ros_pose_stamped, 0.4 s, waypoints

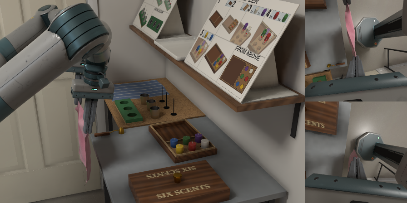R 433 -28 195, -19 2 -98, -98 -4 19, 2. L 427 184 210, -19 -4 -98, -98 -4 19, 2. Base. Camera 324 -1124 751, 27 88 -39, 95 -30 -1
right_pose: {position: {x: 0.4327, y: -0.0275, z: 0.1949}, orientation: {x: 0.716, y: -0.691, z: -0.077, w: 0.057}}
right_gripper: {position: 0.0020}
left_pose: {position: {x: 0.4266, y: 0.1844, z: 0.2100}, orientation: {x: 0.718, y: -0.690, z: -0.053, w: 0.081}}
left_gripper: {position: 0.0017}
base: {forward: 0.0000, left: 0.0000, turn_left: 0.000}

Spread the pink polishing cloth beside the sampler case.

right_pose: {position: {x: 0.4687, y: -0.0272, z: 0.1031}, orientation: {x: 0.709, y: -0.687, z: -0.121, w: 0.103}}
right_gripper: {position: 0.0034}
left_pose: {position: {x: 0.4687, y: 0.1869, z: 0.1153}, orientation: {x: 0.713, y: -0.684, z: -0.094, w: 0.124}}
left_gripper: {position: 0.0000}
